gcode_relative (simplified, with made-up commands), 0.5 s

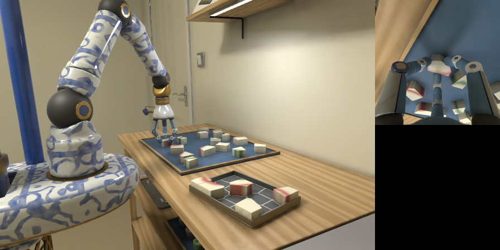R 409 271 38, 0 0 -100, 99 15 0, 30, tips 0 -22 146, 20 11 146, -20 11 146. Base. Camera 61 -760 310, 40 90 -19, 91 -41 -4

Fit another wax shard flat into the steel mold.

G91 G1 X-0.7 Y-0.5 Z29.1 A0.0 B0.0 C0.0 S14.7
